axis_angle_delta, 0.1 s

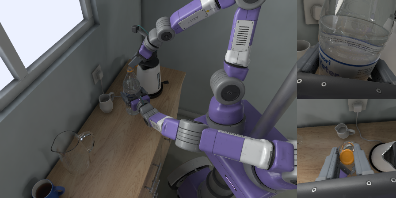R 290 -490 350, 47 -37 -80, -61 -79 0, 30. L 305 -515 144, 9 -99 -11, -100 -9 0, 90. Camera 548 234 951, -28 -61 -74, -91 42 0

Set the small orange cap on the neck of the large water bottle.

right position: 1.3 -1.2 -0.5; rotation: -0.56 -0.83 0.00 0.1; gripper: 0.0
left position: 0.0 0.0 0.0; rotation: -0.53 -0.84 -0.05 0.1; gripper: 8.0
